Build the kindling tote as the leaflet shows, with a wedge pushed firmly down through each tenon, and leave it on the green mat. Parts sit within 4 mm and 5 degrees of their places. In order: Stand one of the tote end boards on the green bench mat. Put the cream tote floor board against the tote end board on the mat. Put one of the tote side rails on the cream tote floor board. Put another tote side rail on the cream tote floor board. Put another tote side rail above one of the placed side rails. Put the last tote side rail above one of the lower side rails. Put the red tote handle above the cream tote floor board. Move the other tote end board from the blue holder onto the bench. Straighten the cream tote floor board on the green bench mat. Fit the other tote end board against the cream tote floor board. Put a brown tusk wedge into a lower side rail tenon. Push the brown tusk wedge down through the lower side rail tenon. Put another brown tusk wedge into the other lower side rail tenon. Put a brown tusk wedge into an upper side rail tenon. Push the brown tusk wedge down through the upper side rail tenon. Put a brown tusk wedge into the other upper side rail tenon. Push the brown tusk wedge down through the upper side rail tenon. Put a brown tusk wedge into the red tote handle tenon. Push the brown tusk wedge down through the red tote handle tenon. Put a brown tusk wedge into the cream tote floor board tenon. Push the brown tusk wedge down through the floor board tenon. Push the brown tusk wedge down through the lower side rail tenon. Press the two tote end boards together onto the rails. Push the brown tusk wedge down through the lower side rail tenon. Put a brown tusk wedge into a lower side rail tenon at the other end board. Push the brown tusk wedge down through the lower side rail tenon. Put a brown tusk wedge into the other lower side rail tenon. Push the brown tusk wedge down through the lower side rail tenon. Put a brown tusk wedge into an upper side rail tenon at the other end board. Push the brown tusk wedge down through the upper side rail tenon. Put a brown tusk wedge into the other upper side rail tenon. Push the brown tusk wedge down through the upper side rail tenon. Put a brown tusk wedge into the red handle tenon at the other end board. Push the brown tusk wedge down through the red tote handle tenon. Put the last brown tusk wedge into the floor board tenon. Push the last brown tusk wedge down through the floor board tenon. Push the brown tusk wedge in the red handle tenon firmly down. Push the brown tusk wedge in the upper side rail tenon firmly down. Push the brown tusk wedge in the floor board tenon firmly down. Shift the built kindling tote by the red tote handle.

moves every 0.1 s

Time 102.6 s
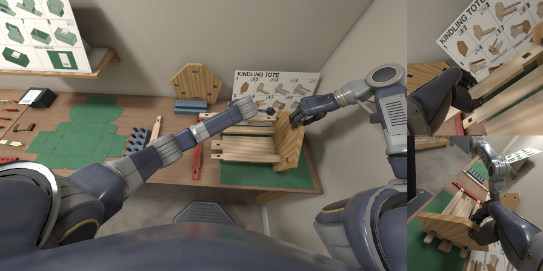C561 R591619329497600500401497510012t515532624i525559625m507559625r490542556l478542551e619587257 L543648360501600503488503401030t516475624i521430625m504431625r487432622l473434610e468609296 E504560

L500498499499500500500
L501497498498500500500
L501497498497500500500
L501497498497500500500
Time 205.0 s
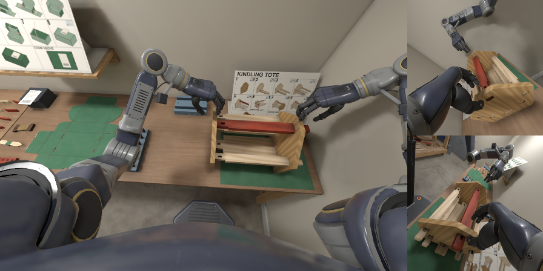C561 R593607328489599500401489510040t515519624i524575625m506574625r490540566l479539560e620583257 L504606335524597498403524508040t515481625i524426626m507425625r490460566l479461560e433612294 E504560

L489495499
L495498499
hold
hold
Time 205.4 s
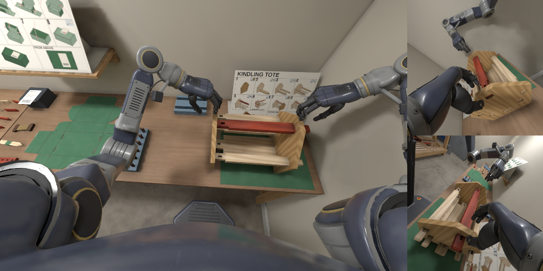C561 R593606328489599500401489510040t515519624i524575625m506574625r490540566l479539560e620583257 L503605335524597498403524508040t515481625i524426626m507425625r490460566l479461560e431611295 E504560

hold
hold
L498500499
L496500499
L496500499
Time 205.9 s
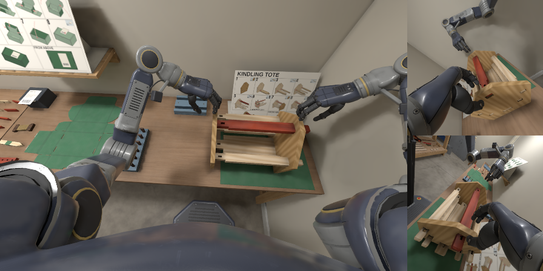C561 R593606328489599500401489510040t515519624i524575625m506574625r490540566l479539560e620583257 L502605335524597498403524508040t515481625i524426626m507425625r490460566l479461560e431612295 E504560

hold
hold
L505503498
L511507498
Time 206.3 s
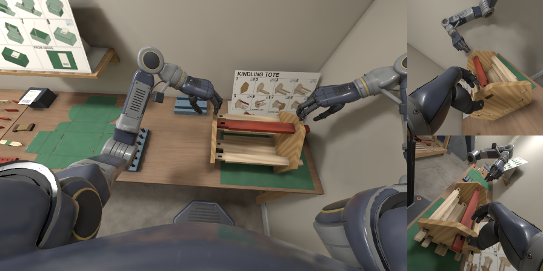C561 R593606328489599500401489510040t515519624i524575625m506574625r490540566l479539560e620583257 L503606335524597498403524508040t515481625i524426626m507425625r490460566l479461560e431612294 E504560

L516514498
L517519498
L512519498
L506517498
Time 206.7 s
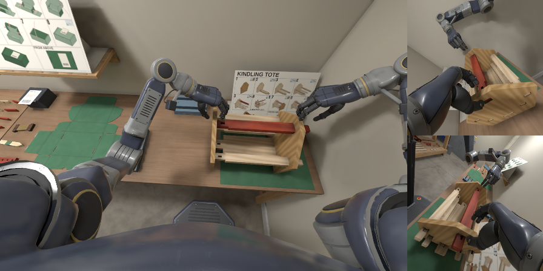C561 R593606328489599500401489510040t515519624i524575625m506574625r490540566l479539560e620583257 L510614335524597498403524508040t515481625i524426626m507425625r490460566l479461560e434614292 E504560

L504511498
L505506498
L506502499
L507500499
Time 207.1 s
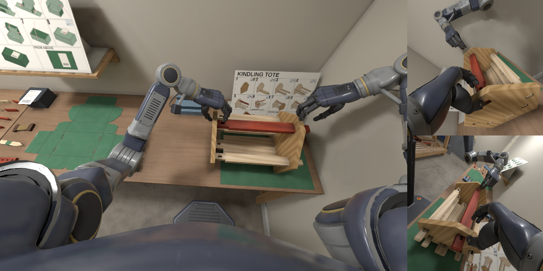C561 R593606328489599500401489510040t515519624i524575625m506574625r490540566l479539560e620583257 L513617335524597498403524508040t515481625i524426626m507425625r490460566l479461560e435616291 E504560

L504498498
L500495498
L495488499
L490482499
